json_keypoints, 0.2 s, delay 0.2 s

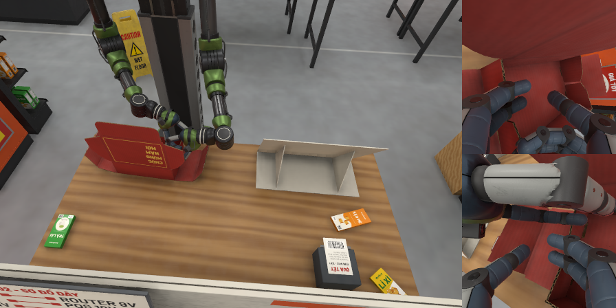R 478 154 98, 59 56 -59, 38 -83 -41, 20, tips 0 -19 146, 12 18 147, -12 18 146. L 536 114 102, 25 -76 -60, -35 -65 67, 22, tips 0 19 145, 12 -18 147, -12 -22 147. Base. Camera 1161 383 955, -61 -2 -80, -7 100 2
{"right": {"points": [407.2, 87.5, 168.9, 470.2, 170.9, 106.7, 485.3, 137.6, 90.2], "thumb": [0.0, -19.2, 145.7], "index": [11.5, 18.3, 146.8], "middle": [-11.5, 17.8, 146.4]}, "left": {"points": [505.8, 204.8, 174.4, 528.5, 100.3, 116.1, 543.1, 127.4, 88.1], "thumb": [0.0, 18.9, 145.2], "index": [11.5, -18.0, 146.8], "middle": [-11.5, -21.6, 147.2]}, "base": [0.0, 0.0, 0.000]}

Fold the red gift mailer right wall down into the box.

{"right": {"points": [407.8, 83.0, 160.5, 466.3, 174.0, 103.8, 485.7, 137.7, 83.9], "thumb": [0.0, -19.3, 145.8], "index": [11.5, 18.4, 146.8], "middle": [-11.5, 28.8, 149.5]}, "left": {"points": [503.1, 203.4, 169.2, 515.8, 96.2, 111.1, 523.0, 129.5, 73.5], "thumb": [0.0, 19.0, 146.0], "index": [11.5, -18.3, 146.9], "middle": [-11.5, -37.9, 149.5]}, "base": [-0.3, 0.1, 0.000]}
